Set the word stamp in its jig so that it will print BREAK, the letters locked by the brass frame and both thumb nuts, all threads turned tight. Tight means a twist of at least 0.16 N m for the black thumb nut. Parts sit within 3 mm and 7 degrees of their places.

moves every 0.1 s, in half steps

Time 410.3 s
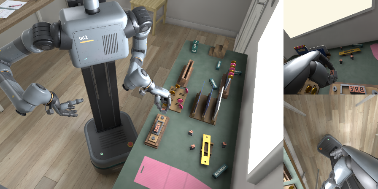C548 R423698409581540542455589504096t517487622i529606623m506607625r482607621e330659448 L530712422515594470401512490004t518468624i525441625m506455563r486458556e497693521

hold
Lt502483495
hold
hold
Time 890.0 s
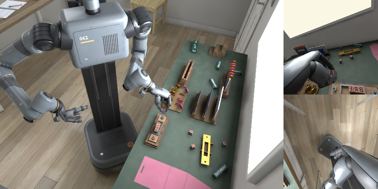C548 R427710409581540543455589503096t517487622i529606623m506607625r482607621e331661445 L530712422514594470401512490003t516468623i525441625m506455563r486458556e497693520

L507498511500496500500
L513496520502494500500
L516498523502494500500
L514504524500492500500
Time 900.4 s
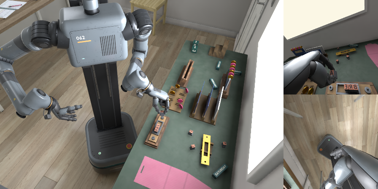C548 R418710411586540533455589509096t517487622i529606623m506607625r482607621e327661458 L526712416513594469401513497003t517468624i525441625m506455563r486458556e499691517

B500500468
hold
R504500499 L504502501
hold
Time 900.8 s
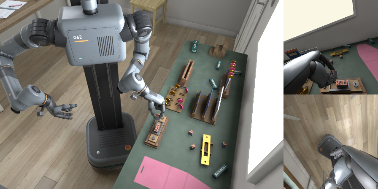C548 R413710413588540527456589511096t517487622i529606623m506607625r482607621e326661465 L522712412511594468401513502003t517468624i525441625m506455563r486458556e500691514

L500500500
hold
hold
hold
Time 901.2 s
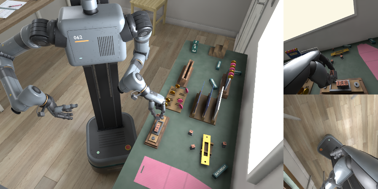C548 R414710413587540528456589511096t517487622i529606623m506607625r482607621e326661464 L522712412511594468401513502003t517468624i525441625m506455563r486458556e500691514

L500500498
L492498492500504500500
L484496483502506502500
L481500480500508502500e515510478
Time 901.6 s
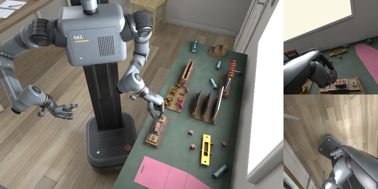C548 R414710413587540528456589511096t517487622i529606623m506607625r482607621e326661464 L520711410510594469401512505003t517468624i525441625m506455563r486458556e500692512

L481504480498508500500t502484495e521506485
hold
L497500497
hold
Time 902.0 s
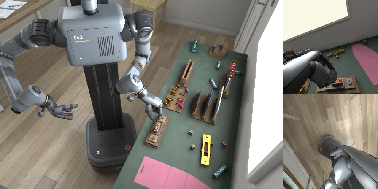C548 R414710413587540528456589511096t517487622i529606623m506607625r482607621e326661464 L518712407509594468401512508003t515468623i525441625m506455563r486458556e503693510

hold
B500500502
B500500512
B500500529
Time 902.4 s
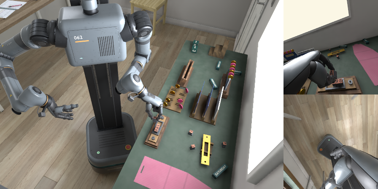C548 R415710412587540530456589510096t517487622i529606623m506607625r482607621e326661463 L519712409510594468401512506003t515468623i525441625m506455563r486458556e502693511

R502500500 L502500502 B500500546
B500500552
Lt505484495 B500500547
B500500532
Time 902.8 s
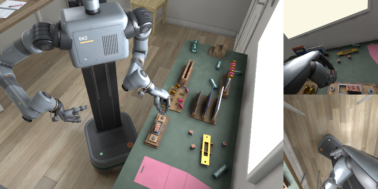C548 R427710409582540542455589504096t517487622i529606623m506607625r482607621e330662447 L530712421514594470401512491003t516468623i525441625m506455563r486458556e498693520

hold
hold
L500498502 B500500500
L506498509502498500500
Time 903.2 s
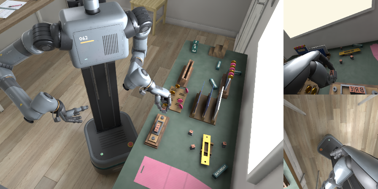C548 R427710409581540543455589503096t517487622i529606623m506607625r482607621e331662444 L531711423515594470401512490003t516468623i525441625m506455563r486458556e497693521

L512498518502494502500
L516500523500492500500
L514502524500492498500
hold
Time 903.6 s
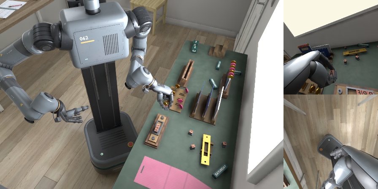C548 R427710409581540543455589503096t517487622i529606623m506607625r482607621e331662444 L534712428517594471402512485003t516468623i525441625m506455563r486458556e496692524

hold
hold
B500500499
B500500489
